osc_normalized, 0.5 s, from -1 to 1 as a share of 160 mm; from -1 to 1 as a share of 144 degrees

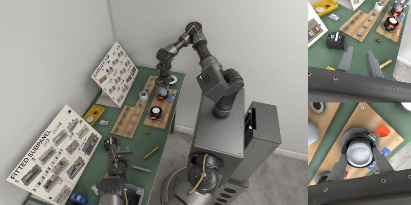R 395 -403 62, 1 0 -100, -63 -78 -1, 58. L 450 145 160, 30 -78 -54, -93 -36 0, 30. Base. Camera 148 536 1024, 21 -63 -75, -95 -30 -2

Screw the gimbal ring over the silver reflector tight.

[0.002, 0.001, -0.001, 0.000, 0.000, -0.153, 0.15, 0.000, 0.000, 0.000, 0.000, 0.000, 0.000, 0.46, 0.000, 0.000, 0.000]
